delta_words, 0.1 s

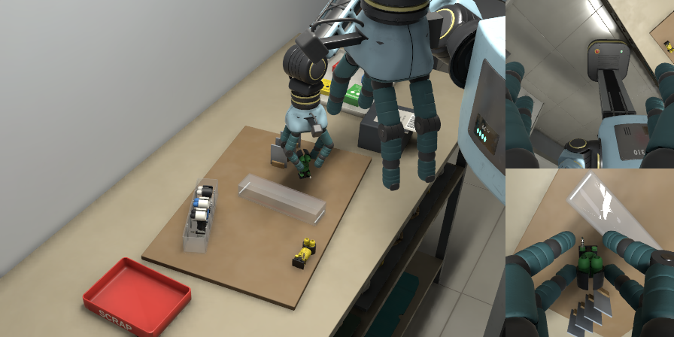R 114 906 1198, 5 99 -9, -97 3 -22, 23, tips 19 -20 131, 19 19 131, -19 21 132, -19 -20 132. L 125 407 579, 0 100 0, -32 0 95, 112, tips 19 66 131, 19 -66 131, -19 -66 131, -19 66 131. Base. Camera 1040, 0 61 79, 100 0 0

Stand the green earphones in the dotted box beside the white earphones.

R left 60 near 1 tipaway 1 cw 26 tipleft 1i500500500m500497499r500502500 L right 0 tipaway 0 B500500500
